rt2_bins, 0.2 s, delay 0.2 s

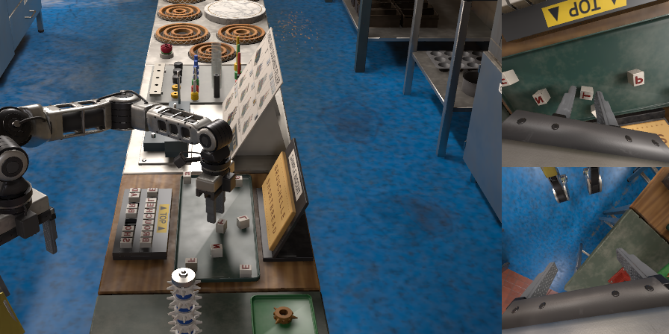R 404 -2 230, 0 0 -100, 0 100 0, 110. L 390 524 54, 0 0 -100, -26 97 0, 35. Base. Camera 1329 -547 1020, -53 68 -51, 78 62 2

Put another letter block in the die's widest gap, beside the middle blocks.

0 128 128 128 128 128 128 0 129 128 126 128 127 129 175 128 128 128
